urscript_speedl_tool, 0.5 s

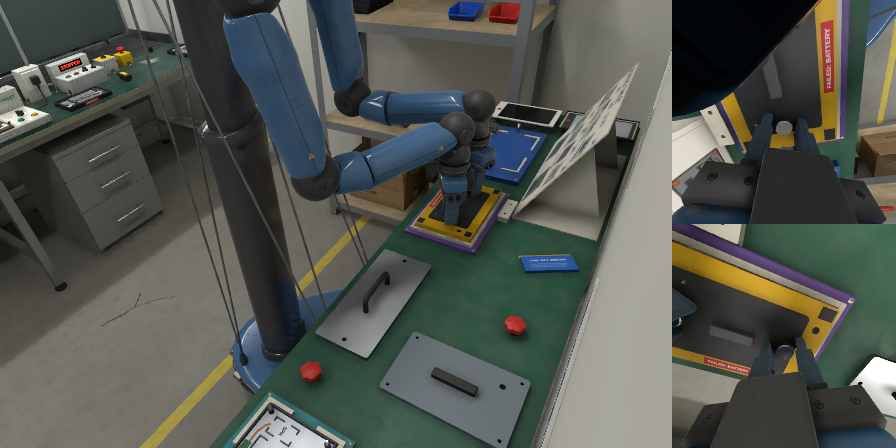R 214 692 900, 0 100 0, -4 0 -100, 31. L 287 692 1008, 0 100 0, -56 0 83, 31. Base. Camera 1537, -5 61 79, 100 9 0

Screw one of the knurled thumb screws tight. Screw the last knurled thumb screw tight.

speedl(in_tool([0.000, -0.001, 0.000, 0.01, 0.00, -2.24]), a=5) # right
rq_move(170) # right
speedl(in_tool([-0.001, 0.002, 0.000, 0.00, 0.00, -2.24]), a=5) # left
rq_move(171) # left
set_base([0.000, 0.000, 0.000])
